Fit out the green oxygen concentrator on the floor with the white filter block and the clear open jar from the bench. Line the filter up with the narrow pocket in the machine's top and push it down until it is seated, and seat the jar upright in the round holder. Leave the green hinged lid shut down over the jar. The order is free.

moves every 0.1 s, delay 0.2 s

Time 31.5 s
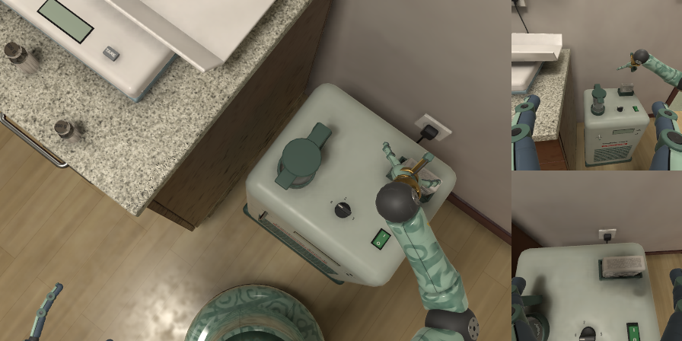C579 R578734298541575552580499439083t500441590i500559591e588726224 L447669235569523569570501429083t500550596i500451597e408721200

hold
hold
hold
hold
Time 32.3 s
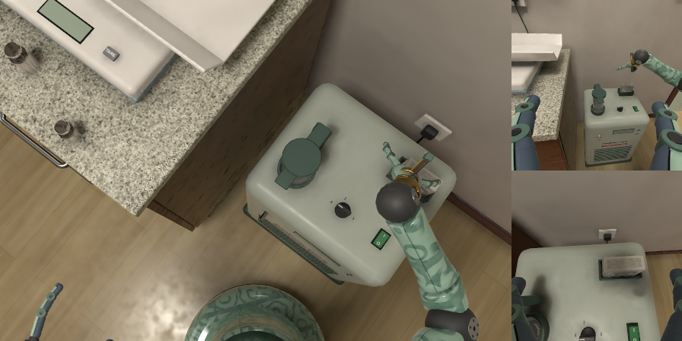C579 R578734298541575552580499439083t500441590i500559591e588726224 L447669235569523569570501429083t500550596i500451597e408721200

done
